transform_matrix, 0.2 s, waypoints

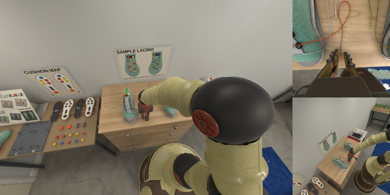R 401 136 987, 10 0 -99, 0 -100 0, 18. Camera 43 189 1733, 57 -9 -82, -16 -99 1
matrix: 0.995 -0.004 0.103 0.401 -0.004 -1.000 -0.002 0.136 0.103 0.002 -0.995 0.987; gripper: 0.018

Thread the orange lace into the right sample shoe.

matrix: 1.000 -0.003 0.005 0.413 -0.003 -1.000 -0.003 0.137 0.005 0.003 -1.000 0.986
